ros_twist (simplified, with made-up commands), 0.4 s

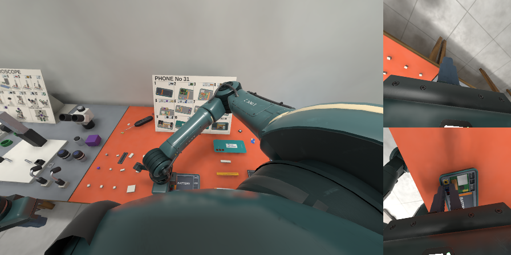R 293 -63 24, 1 0 -100, 80 -60 0, 12. L 396 298 83, 0 -1 -100, 24 97 -1, 0. Base. Head -34 47. Camera 95 -45 558, 56 -39 -73, -56 -83 0

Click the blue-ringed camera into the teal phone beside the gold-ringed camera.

right_twist: {linear: {x: -0.001, y: 0.000, z: -0.001}, angular: {x: 0.00, y: 0.00, z: 0.00}}
right_gripper: {position: 0.017}
left_twist: {linear: {x: 0.000, y: 0.000, z: 0.000}, angular: {x: 0.00, y: 0.00, z: 0.00}}
left_gripper: {position: 0.000}
cmd_vel: {linear: {x: 0.000, y: 0.000}, angular: {z: 0.000}}
head: {pan: 0.00, tilt: 0.00}
